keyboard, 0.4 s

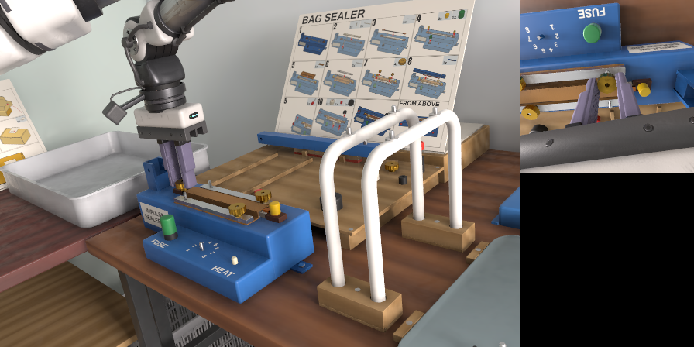R -167 249 733, 0 100 0, -80 0 61, 23. Base. Camera 328, -5 33 94, 99 15 0

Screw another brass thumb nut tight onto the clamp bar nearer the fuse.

> f4 x22
